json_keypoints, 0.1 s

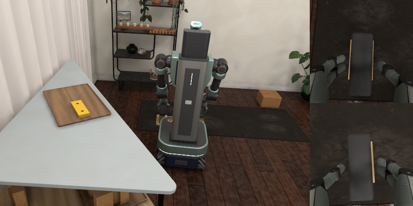R 524 -201 163, 34 1 -94, 5 -100 0, 74, tips 0 -47 145, 12 44 146, -12 44 146. L 503 206 172, 35 3 -94, 4 -100 -1, 73, tips 0 46 145, 12 -44 147, -12 -44 147. Base. Camera -1886 145 1546, 87 5 -48, 9 -99 5
{"right": {"points": [482.7, -203.1, 276.0, 521.9, -154.6, 163.3, 526.3, -248.1, 163.5], "thumb": [0.0, -46.8, 145.2], "index": [11.5, 43.9, 146.4], "middle": [-11.5, 43.8, 146.3]}, "left": {"points": [461.0, 202.4, 284.0, 504.9, 159.3, 171.0, 501.4, 252.1, 172.4], "thumb": [0.0, 45.9, 145.2], "index": [11.5, -44.2, 146.6], "middle": [-11.5, -44.0, 146.6]}, "base": [0.0, 0.0, 0.000]}

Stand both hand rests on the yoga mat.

{"right": {"points": [475.0, -203.0, 325.7, 514.1, -153.9, 213.0, 518.5, -248.5, 213.1], "index": [11.5, 45.1, 146.3], "middle": [-11.5, 45.0, 146.3]}, "left": {"points": [461.3, 202.6, 332.3, 505.1, 158.8, 219.2, 501.6, 253.1, 220.7], "thumb": [0.0, 47.0, 145.1], "index": [11.5, -44.5, 146.6], "middle": [-11.5, -44.3, 146.5]}, "base": [-0.1, 0.1, 0.000]}
